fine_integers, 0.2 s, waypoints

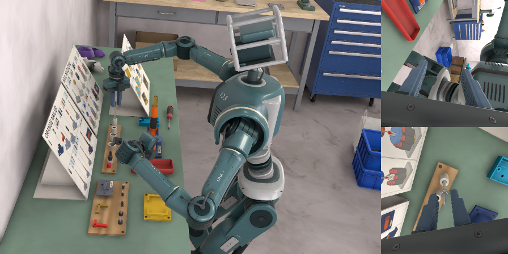R 581 -294 933, -1 0 -100, -71 -70 0, 20. L 336 173 1028, -32 -87 -37, -39 -23 89, 55. Base. Camera 168 1683 1961, 3 -87 -48, -99 -9 11
58054,-29352,93303,28973,-12056,-65,1975,33603,17266,102789,18452,-6149,-384,5522,0,0,0

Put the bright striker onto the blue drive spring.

58046,-29336,93320,28982,-12058,-56,14,33601,17297,102797,18453,-6149,-383,5522,6,0,-1
